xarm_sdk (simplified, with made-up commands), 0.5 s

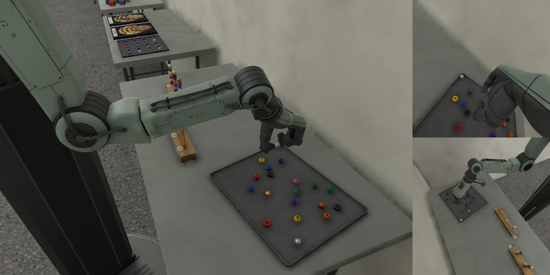R 329 475 95, 0 0 -100, 21 98 0, 10, tips 22 35 128, 23 77 131, 8 52 89, -13 48 79. Base. Camera 635 -65 594, -59 53 -61, 69 73 -3
arm.set_servo_cartesian([328.9, 475.3, 94.9, 180.0, -0.1, 167.8])
arm.set_gripper_position(77)
arm.move_thumb(22.3, 35.2, 128.5)
arm.move_index(23.5, 77.2, 130.8)
arm.move_middle(8.1, 52.2, 89.2)
arm.move_ring(-13.3, 48.0, 79.4)
base.move(0.0, 0.0, 0.0)

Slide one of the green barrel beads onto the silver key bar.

arm.set_servo_cartesian([433.5, 493.3, 52.6, 180.1, -0.1, 172.9])
arm.set_gripper_position(76)
arm.move_thumb(22.3, 35.1, 128.4)
arm.move_index(23.4, 77.1, 130.7)
arm.move_middle(7.9, 52.3, 89.0)
arm.move_ring(-13.3, 47.9, 79.4)
